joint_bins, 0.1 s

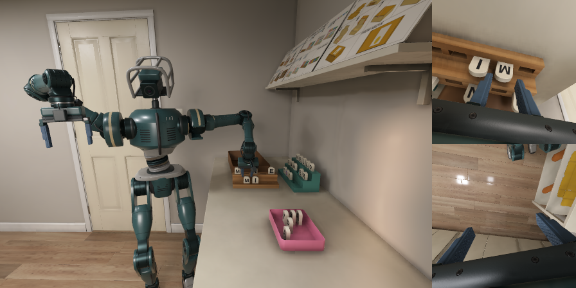R joints -14 130 33 108 -49 90 -146, 372 -303 1187, 0 0 -100, 0 100 0, 110. L joints 56 99 -82 122 -98 93 4, 187 477 890, -44 17 -88, -36 -93 0, 41. Torso joints 409. Base. Camera 1163 -30 1315, -93 30 -21, 32 95 -2

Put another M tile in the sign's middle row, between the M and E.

128 128 128 128 128 128 128 255 128 128 128 128 128 129 128 95 128 128 128 128
